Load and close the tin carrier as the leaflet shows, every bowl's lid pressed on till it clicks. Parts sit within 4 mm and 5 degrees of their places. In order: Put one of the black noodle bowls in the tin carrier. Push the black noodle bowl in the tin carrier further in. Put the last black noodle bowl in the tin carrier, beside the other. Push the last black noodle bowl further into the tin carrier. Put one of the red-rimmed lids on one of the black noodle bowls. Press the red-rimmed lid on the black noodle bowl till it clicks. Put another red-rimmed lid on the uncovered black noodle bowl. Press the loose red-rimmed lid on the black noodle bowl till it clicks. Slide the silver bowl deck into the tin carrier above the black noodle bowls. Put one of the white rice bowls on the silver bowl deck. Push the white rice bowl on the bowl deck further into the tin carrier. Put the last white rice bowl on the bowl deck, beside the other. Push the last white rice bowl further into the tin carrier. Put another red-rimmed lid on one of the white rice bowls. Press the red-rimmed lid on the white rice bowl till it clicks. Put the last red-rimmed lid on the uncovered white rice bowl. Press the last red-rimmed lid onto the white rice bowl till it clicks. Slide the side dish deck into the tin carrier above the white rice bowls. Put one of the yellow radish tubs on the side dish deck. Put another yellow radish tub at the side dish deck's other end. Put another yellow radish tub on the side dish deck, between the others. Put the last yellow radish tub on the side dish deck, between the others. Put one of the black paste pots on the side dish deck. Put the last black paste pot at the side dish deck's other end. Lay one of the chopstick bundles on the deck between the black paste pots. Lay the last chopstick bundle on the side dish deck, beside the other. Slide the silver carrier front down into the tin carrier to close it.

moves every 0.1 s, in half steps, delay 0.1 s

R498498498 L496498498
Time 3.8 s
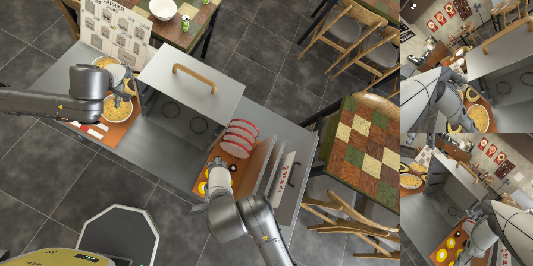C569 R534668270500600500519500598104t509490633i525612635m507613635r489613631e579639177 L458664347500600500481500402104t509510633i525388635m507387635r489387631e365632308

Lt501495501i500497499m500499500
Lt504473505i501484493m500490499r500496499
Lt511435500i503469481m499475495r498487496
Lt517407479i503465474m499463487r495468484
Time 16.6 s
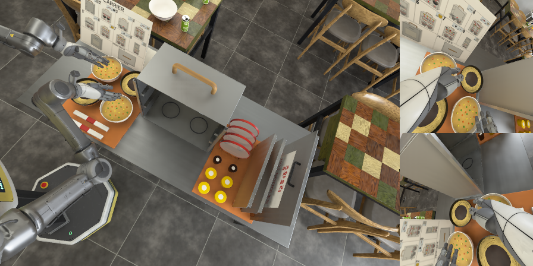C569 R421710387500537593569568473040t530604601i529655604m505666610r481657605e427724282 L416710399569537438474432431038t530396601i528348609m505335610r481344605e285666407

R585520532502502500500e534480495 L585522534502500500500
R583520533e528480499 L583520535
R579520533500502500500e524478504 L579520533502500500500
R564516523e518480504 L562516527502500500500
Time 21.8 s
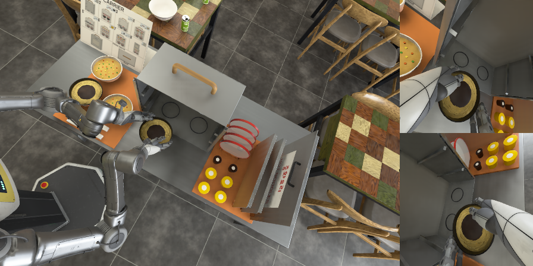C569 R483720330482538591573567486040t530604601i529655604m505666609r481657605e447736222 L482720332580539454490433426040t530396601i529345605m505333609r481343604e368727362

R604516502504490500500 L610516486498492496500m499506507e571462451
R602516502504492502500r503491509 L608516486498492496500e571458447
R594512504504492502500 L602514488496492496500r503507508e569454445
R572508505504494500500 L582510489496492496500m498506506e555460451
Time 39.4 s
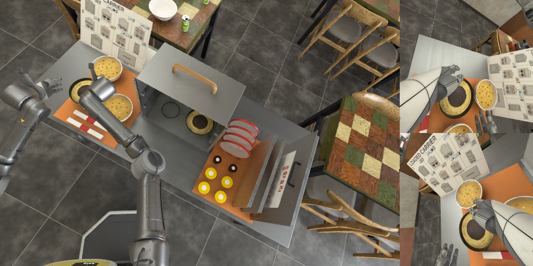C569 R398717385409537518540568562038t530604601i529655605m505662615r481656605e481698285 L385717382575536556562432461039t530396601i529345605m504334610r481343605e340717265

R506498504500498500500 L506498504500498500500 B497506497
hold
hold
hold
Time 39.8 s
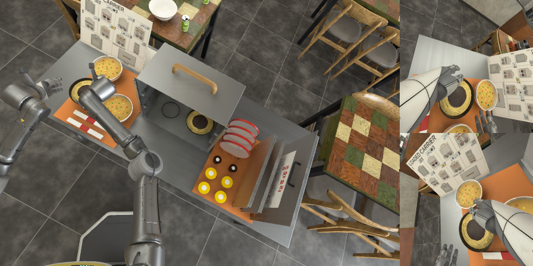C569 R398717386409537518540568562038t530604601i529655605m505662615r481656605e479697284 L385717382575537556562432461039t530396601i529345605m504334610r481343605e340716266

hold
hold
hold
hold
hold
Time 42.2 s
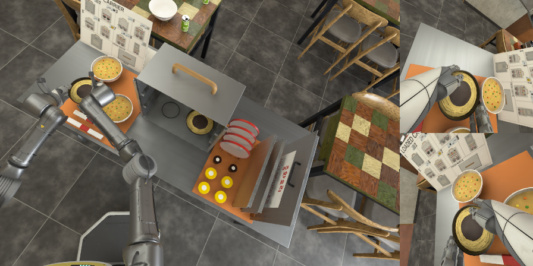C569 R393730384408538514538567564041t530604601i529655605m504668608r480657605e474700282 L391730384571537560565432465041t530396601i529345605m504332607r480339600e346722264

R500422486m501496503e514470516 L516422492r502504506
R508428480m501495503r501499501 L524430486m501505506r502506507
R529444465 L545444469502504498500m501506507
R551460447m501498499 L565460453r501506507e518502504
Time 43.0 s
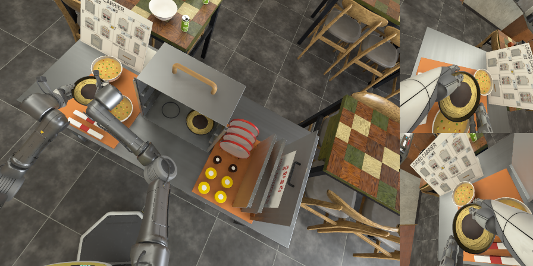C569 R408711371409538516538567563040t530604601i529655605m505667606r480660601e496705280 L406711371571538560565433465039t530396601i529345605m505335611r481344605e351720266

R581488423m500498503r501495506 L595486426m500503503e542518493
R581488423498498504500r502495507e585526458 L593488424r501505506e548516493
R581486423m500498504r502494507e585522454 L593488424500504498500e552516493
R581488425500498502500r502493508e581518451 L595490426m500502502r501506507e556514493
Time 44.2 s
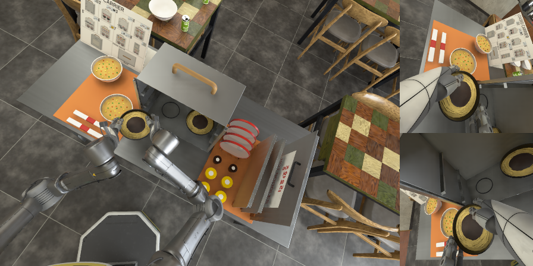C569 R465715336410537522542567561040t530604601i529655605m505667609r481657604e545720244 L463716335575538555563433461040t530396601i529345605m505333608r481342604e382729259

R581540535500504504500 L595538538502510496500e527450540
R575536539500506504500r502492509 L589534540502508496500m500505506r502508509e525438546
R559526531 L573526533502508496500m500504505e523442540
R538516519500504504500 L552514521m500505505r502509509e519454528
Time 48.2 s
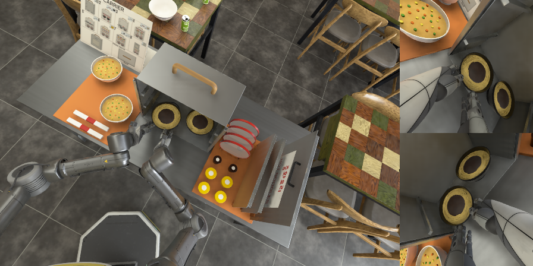C569 R480740339434537565567568530040t530604601i528656604m504666609r481656605e532741227 L490740336593536505531432434040t530396601i528345604m505334610r481344605e374715272

R511496538i501500499e499486530 L513496536e526464520
R509496540i502499500e499486530 L515494538e530468515
R511498538i502499501e497488528 L515498536i501501501e534476509
R511498534e496488526 L513498534
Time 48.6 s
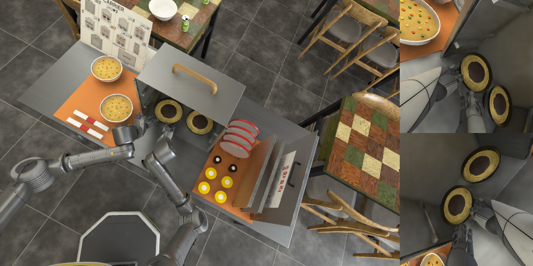C569 R483740348433537565567568530040t530604601i529656603m504666610r481656605e532738233 L493740344593536505531432434040t530396601i528344604m505334610r481344605e380709276

R509496530e496488522 L511496528i501501502
R506496524i500499501e498490520 L506496524
R504496520e498490518 L504496518
R504498516 L504498514502500500500i502502502
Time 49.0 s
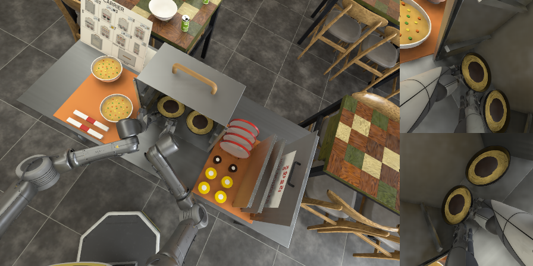C569 R485740354433537565567568530040t530604601i529655604m504666610r481656605e531736237 L496740351593536505531432434040t530396601i528345604m505334610r481344605e385705277

Ri501499502 Li502503502
R498496498 L500498498i502502502
R494496484 L494496484i502500500
R488498474i502499501 L490496474
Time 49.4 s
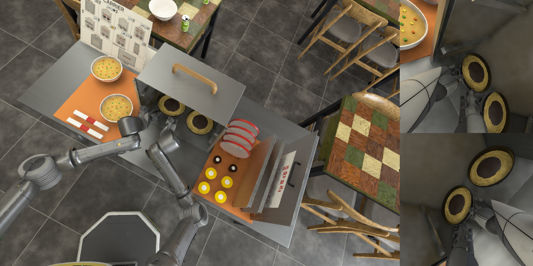C569 R486740356434537565567568530040t530604601i528656604m504666610r481656605e531735239 L497740353593537506531432433039t530396601i528346605m505334610r481344605e387704277

R487498472502500500500 L487496472
R488496476 L490498474
R494496484i501499501 L494498482
Ri499500500 Li499500500
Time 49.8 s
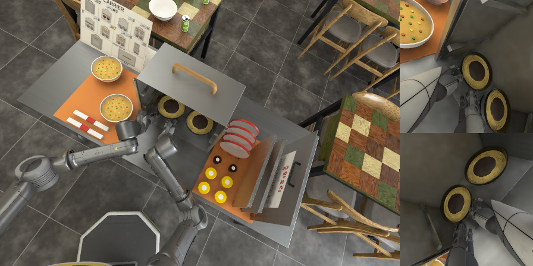C569 R484739352434536565567568530040t530604601i530655605m504666610r481656605e531737235 L495739348593537506531432433039t530396601i530345605m505334610r481344605e383707276

hold
hold
hold
hold
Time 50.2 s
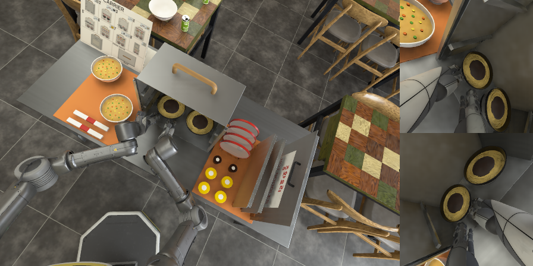C569 R484740351434536565567568530040t530604601i529655605m504666610r481656605e531738235 L495740347593537506531432433039t530396601i529345605m505334610r481344605e383707276

R496498498 L496498498
R494498498 L494498498
R494498498 L494498498
hold
hold
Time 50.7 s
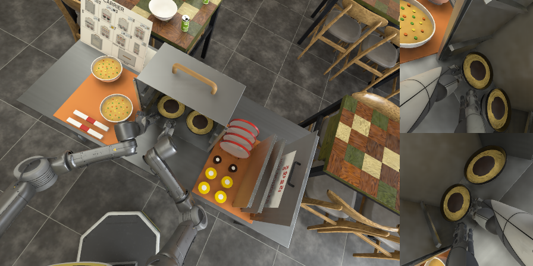C569 R483740351434536565567568530040t530604601i529655605m504666610r481656605e531738235 L494740347593536506531432433039t530396601i529345605m505334610r481344605e382707276

R494496486 L494496486
R490494474 L489494472
R487488456e508506482 L483488454e470512497
R487480444e514506476 L479478442500500500500
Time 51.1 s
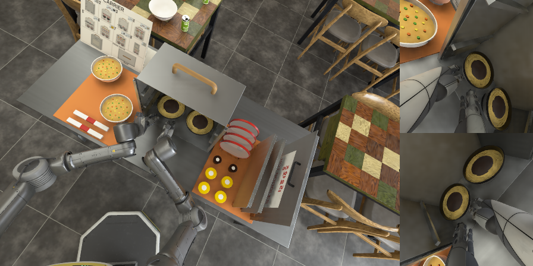C569 R482739349434536565567568530040t530604601i529655605m504666610r481656605e531739234 L493739345593537506531432433039t530396601i529345605m505334610r481344605e380709275

R495470432500498500500 L465470443
R505462428 L453460447500500500500
R517452432500496500500 L441452459500498500500
R525450442500496500500 L437452471e452518487
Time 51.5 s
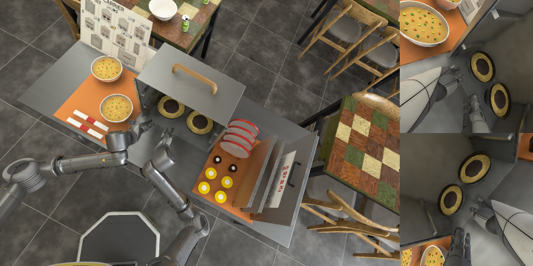C569 R482734336433536565567568530040t530604601i529655605m504666610r481656605e534740227 L487734334593537507532433433039t530396601i529345605m505334610r481344605e370712274

R523458456500496500500 L448460485500500498500e464516487
R519470470500496500500 L460472491500500498500
R512482482 L476482496
R504490492 L488492498
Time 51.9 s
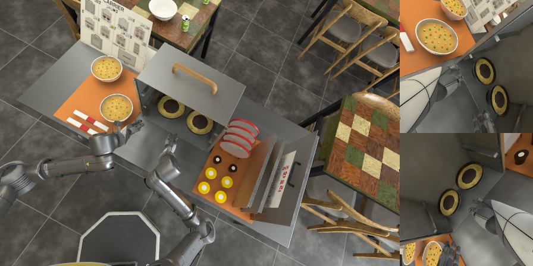C569 R487726326432536564566568532040t530604601i529655605m504666610r481656605e540738222 L476726330593537509533433434039t530396601i529345605m505334610r481344605e361714272

L496496498500500500500
R498496498
hold
hold
hold
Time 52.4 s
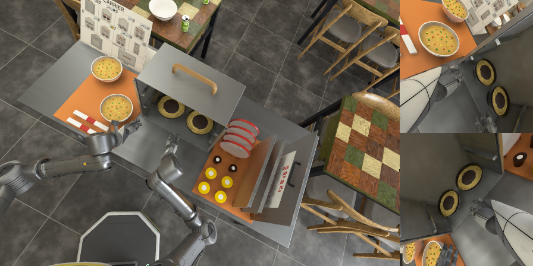C569 R487725326432536563566568532040t530604601i529655605m504666610r481656605e541738222 L475725330593537509533432434039t530396601i529345605m505334610r481344605e360714272

Rt498491510i499495506m500497503r500499502
Rt491460529i499486514m501485513r501477518
Rt484423535i497470524m502471521r504421520
Rt482403521i498469521m502457520r508394482
Rm501462512r507419450
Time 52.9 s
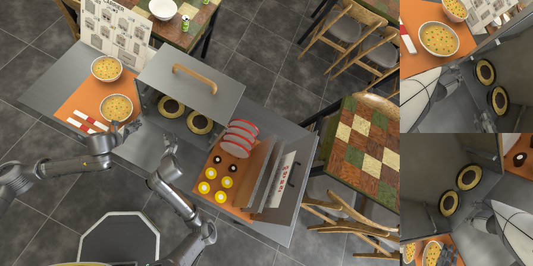C569 R487725326432536563566568532062t522567629i528640620m505650623r482624626e541738222 L475725330593537509533432434039t530396601i529345605m505334610r481344605e360714272

Rt494462497i499485507r504468452
Rt498483496r501495479
Rr500499493
Rr500500495
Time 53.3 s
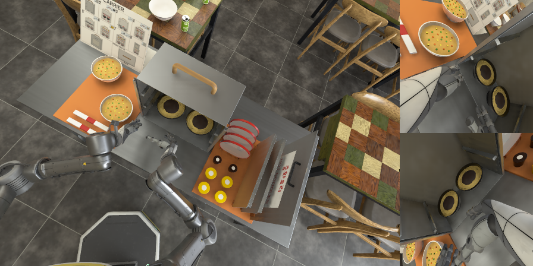C569 R487725326432536563566568532102t509495634i526614634m506613635r489543576e541738222 L475725330593537509533432434039t530396601i529345605m505334610r481344605e360714272

Rr500501496 Lt500502501i496512512m500508508r500502502
Lt497515502i490542529m499547525r501522517
Lt495533497i490577531m500597510r504578521
Lt493548488i495585516m502602467r507605483
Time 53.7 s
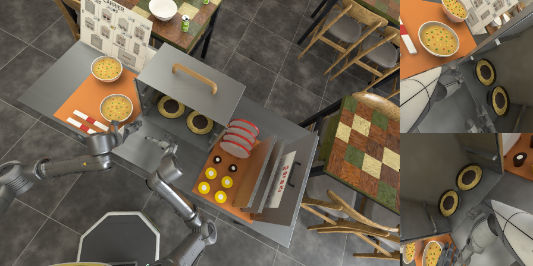C569 R487725326432536563566568532104t509490633i526612635m506613635r489544571e541738222 L475725330593537509533432434027t530398602i524360620m504350624r481350611e360714272

Lt494543485i500561501m503565449r507581451
Lt498521486i501530496r504533448
Lt499508493i500507498
Lt500503498i500504499m500501494r500500492
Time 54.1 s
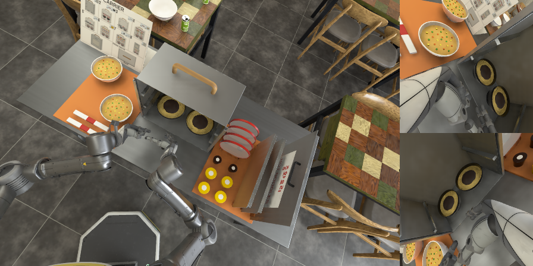C569 R487725326432536563566568532104t509490633i526612635m506613635r489544571e541738222 L475725330593537509533432434000t523450590i519444636m507452587r489456580e360714272

R498496498t500501501i500497501m500498500 L496498498m500500495
R498484498t501505501i500494500m500494500e508490512 L480498494504502506500t500501498r500500499
R498468498t501508501i500491500m500491500 L462498493508504512500t500500499i500501500
R498448498t502510500i500490499m500490500 L438500489512508518500
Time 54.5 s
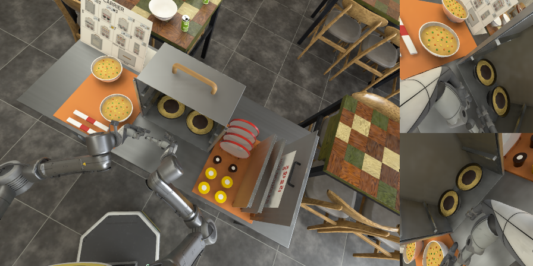C569 R487724326432536563566568532101t509492633i526609636m506610635r489544571e542737222 L474725330592538509534434433000t522452587i519448635m507453580r489456572e359714272

R498432498t501507500i500491500m501490500 L420502487516510524500e432476501
R498424498i500490500m501489500 L404504484519512528500e418470497
R496426498t500502498i500490500m500489500 L398504482521514532500e416466494
R498440498t501506500i500489500m500489500 L394504482521514534500e414466488
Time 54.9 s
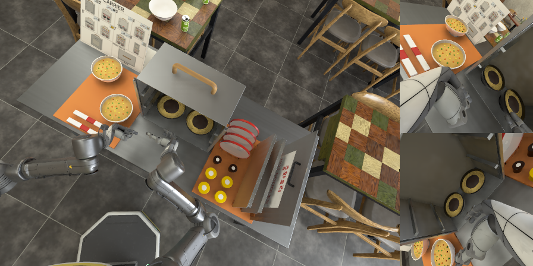C569 R487712326432536563566568532078t511502634i525596635m507597635r489544571e544732230 L458726327586551508539447424000t522452587i519450634m507453580r489456571e346710272

R498456498t501509500i500489500m500489500 L394504482523514534500e416464486
R498476498t502510500i500489500m500489500 L394506482523514532500e416464480
Rt502511500i500489500m500489500 L396506482521514532500e418464473
Rt502511500i500489500m500490500 L396506480521514532500e421462469
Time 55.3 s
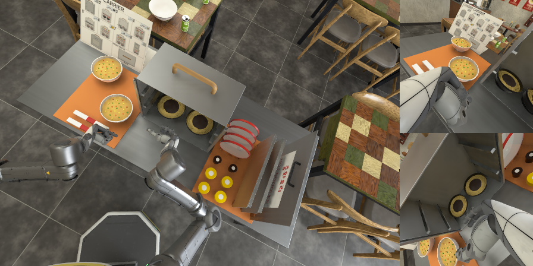C569 R487702326432536563566568532055t512510634i525582635m507582635r489544571e544728236 L436728324572568510541470414000t522452587i519450634m507453580r489456571e328703268

Rt502511500i500495500m500495500 L396506480523512534500e423464465
Rt502510500i500496500m500496500 L396506480523512534500e423464459
Ri501500500m499500500 L398506482521514532500e427466453
R500498498t500508499i499493499m500494499r500500499 L396508480521514532500e427466447
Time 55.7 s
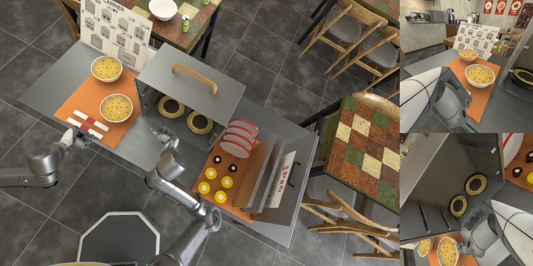C569 R487702326432536563566568532033t514524634i526572635m507573635r489544571e544727236 L414730320556581517538493408000t522452587i519450634m507453580r489456571e311696261

Rt500499500i500499500m500499500r500499500 L396508480521514534500e429466443
Rt500501500r500500501 L396508480523512534500e435468439
Rt500503500i500500499m500499500r500500501 L400508480523512532500e437466435
Rt501519496i499492498m500491497r500501497 L398508480523512532500e441464431
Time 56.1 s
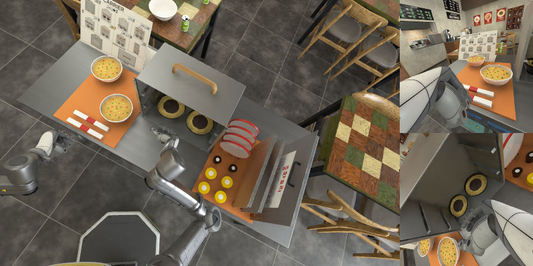C569 R487702326432536563566568532026t515528634i526570635m507571635r489543571e544727236 L392732317538589525527515405000t522452587i519450634m507453580r489456571e297689249

Rt500500501i500501500m500501500r500500499 L400508480521512532500e443464427
Rt499496501 L398510480521512532500e447462423
Rr500500502 L398512480521514532500e455462423
Ri500502501r500500501 L404510482521512530500e461464427
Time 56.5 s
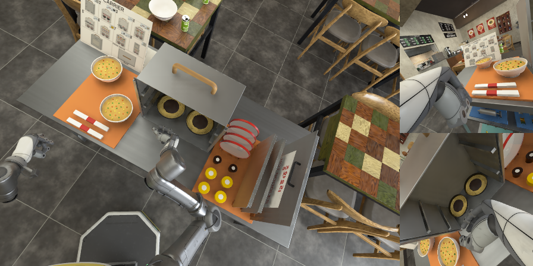C569 R487702326432536563566568532020t516533634i525569635m507570635r489543570e544728236 L370734313519591537513535407000t522452587i519450634m507453580r489456571e285681233

L414508482518510526500e471468437
L432506485514508522500e479472452
L452506489510506516500e485480466
L476502494506504508500
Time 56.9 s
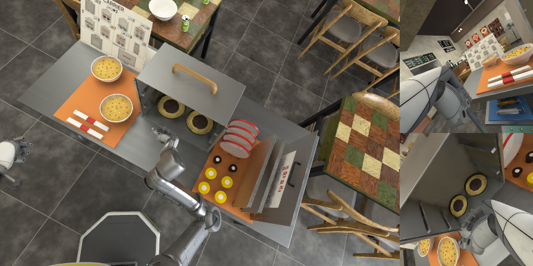C569 R487702326432536563566568532025t515530634i525571636m507572635r489544571e544728237 L351736310505588548498548412000t522452587i519450634m507453580r489456571e278674220

L492500498
hold
L502498498
hold
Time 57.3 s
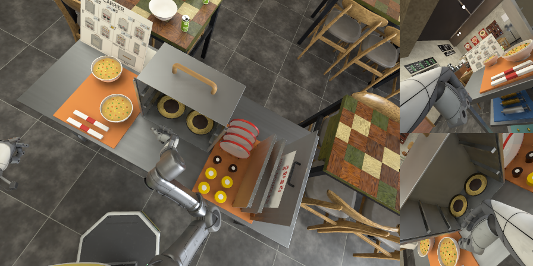C569 R487702326432536563566568532025t515530634i525571636m507572635r489544571e544728237 L348736310503587550495550413000t522452587i519450634m507453580r489456571e277673217

hold
L502498498
R504500498 L504498500
hold
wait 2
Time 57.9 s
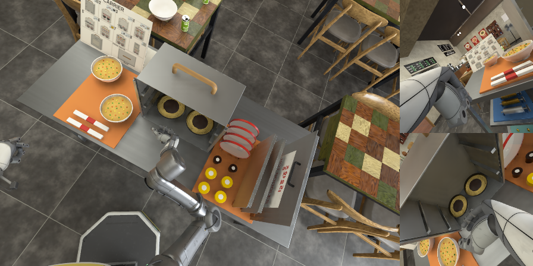C569 R487703326432536563566568532025t515530634i525571636m507572635r489544571e545728236 L348736310503587550495550413000t522452587i519450634m507453580r489456571e277673218

B501500497
B502501488
R502498498 B505503476
B508504463
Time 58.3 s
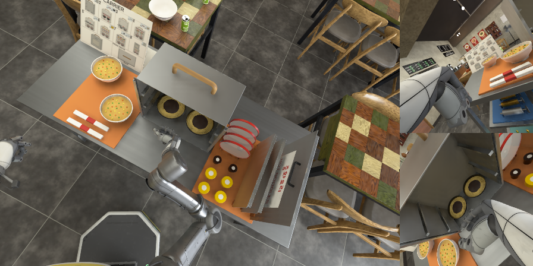C569 R490702325433536565567568531025t515530634i525571636m507572635r489544571e545728235 L351736312504587550493550414000t522452587i519450634m507453580r489456571e278673220

B511505451
B513506440
B515506431
B517507425
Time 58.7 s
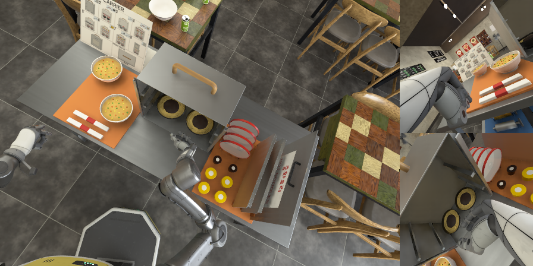C569 R510702319443537574571568520025t515530634i525571636m507572635r489544571e551728223 L370736327511587548480550416000t522452587i519450634m507453580r489456571e284673244

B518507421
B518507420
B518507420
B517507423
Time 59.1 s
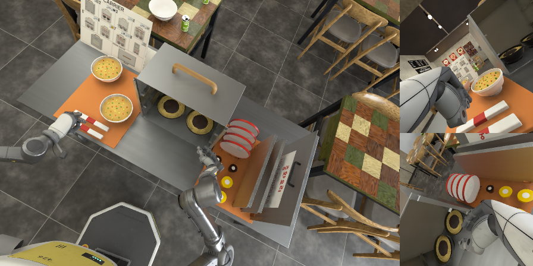C569 R539702304461536585573568504025t515530634i525571636m507572635r489544571e556728202 L404736344522587545462550422000t522452587i519450634m507453580r489456571e300673281

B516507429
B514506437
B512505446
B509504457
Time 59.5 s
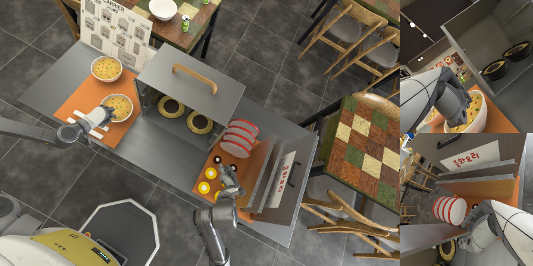C569 R560702287479536591573568490025t515530634i525571636m507572635r489544571e557728182 L436736352530587539447550431000t522452587i519450634m507453580r489456571e323673312

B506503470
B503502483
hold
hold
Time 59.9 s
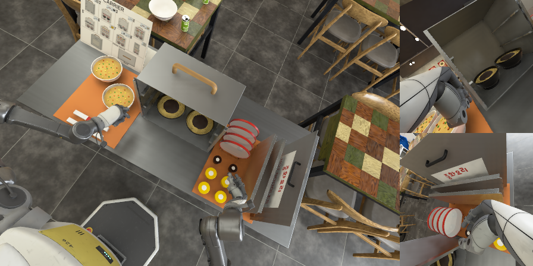C569 R567702278486536592572568484025t515530634i525571636m507572635r489544571e556728173 L449736353533587537442550435000t522452587i519450634m507453580r489456571e335673324

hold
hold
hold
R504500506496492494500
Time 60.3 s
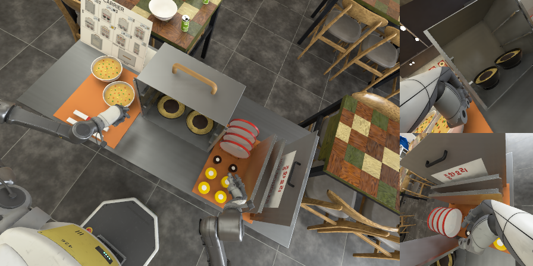C569 R567702278486536592572568484025t515530634i525571636m507572635r489544571e556728173 L448736353533587537442550435000t522452587i519450634m507453580r489456571e335673324

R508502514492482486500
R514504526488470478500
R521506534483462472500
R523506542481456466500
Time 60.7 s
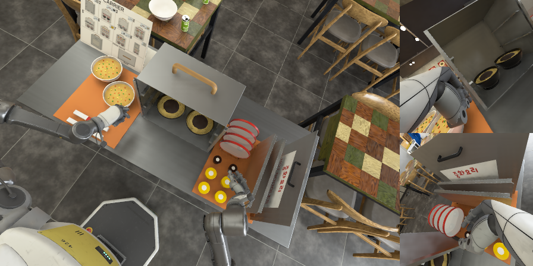C569 R569704283477545586581559492025t515530634i525571636m507572635r489544571e559724173 L448736353533587537442550435000t522452587i519450634m507453580r489456571e335673324

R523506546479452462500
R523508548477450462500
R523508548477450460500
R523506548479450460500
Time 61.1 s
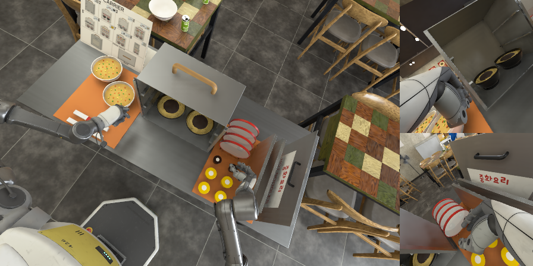C569 R573707292464565567592536514025t515530634i525571636m507572635r489544571e567713177 L448736353533587537442550435000t522452587i519450634m507453580r489456571e335673324

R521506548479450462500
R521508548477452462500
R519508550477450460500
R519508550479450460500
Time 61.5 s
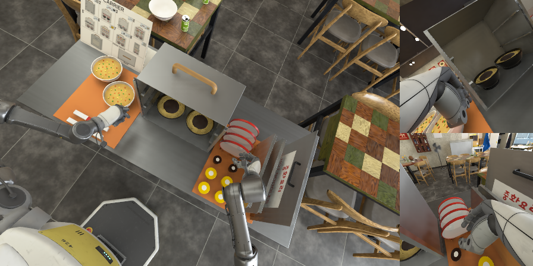C569 R578710301465584542589516543025t515530634i525571636m507572635r489544571e573701185 L448736353533587537442550435000t522452587i519450634m507453580r489456571e335673324

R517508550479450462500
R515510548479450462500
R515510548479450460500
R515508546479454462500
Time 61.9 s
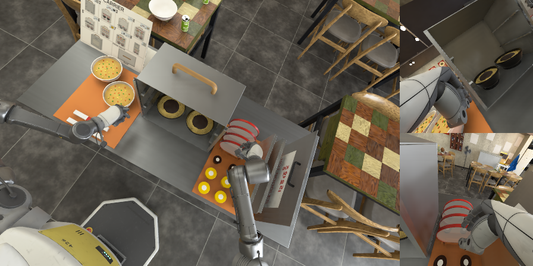C569 R582713311478596517570504571025t515530634i525571636m507572635r489544571e575692197 L448736353533587537442550435000t522452587i519450634m507453580r489456571e335673324

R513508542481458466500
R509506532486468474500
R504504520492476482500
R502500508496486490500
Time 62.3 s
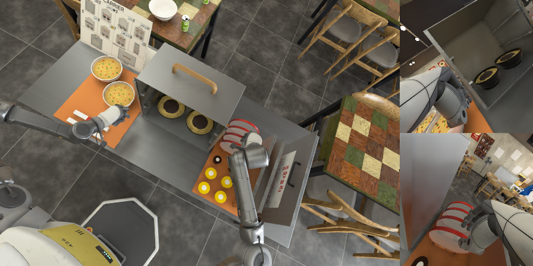C569 R585715318496600501549501587025t515530634i525571636m507572635r489544571e574685208 L448736353533587537442550435000t522452587i519450634m507453580r489456571e335673324

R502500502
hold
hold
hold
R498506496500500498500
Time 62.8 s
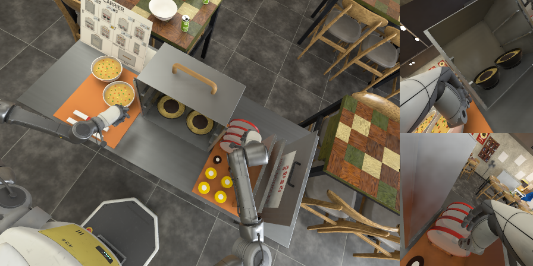C569 R585715320499600500545501589025t515530634i525571636m507572635r489544571e573684210 L448736353533587537442550435000t522452587i519450634m507453580r489456571e335673324

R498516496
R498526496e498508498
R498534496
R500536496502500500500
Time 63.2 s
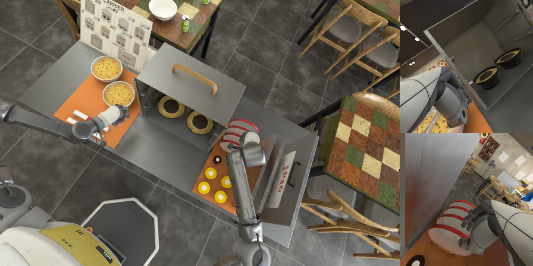C569 R585719319500600500545500589025t515530634i525571636m507572635r489544571e573685209 L448736353533587537442550435000t522452587i519450634m507453580r489456571e335673324

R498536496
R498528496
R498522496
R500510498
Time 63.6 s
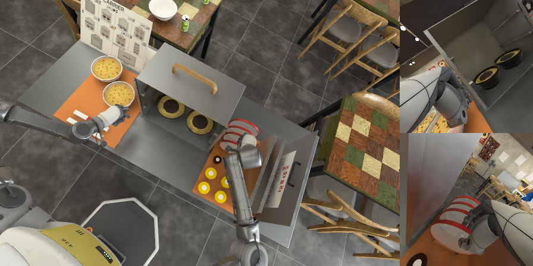C569 R585726319500600500545500589025t515530634i525571636m507572635r489544571e572689208 L448736353533587537442550435000t522452587i519450634m507453580r489456571e335673324

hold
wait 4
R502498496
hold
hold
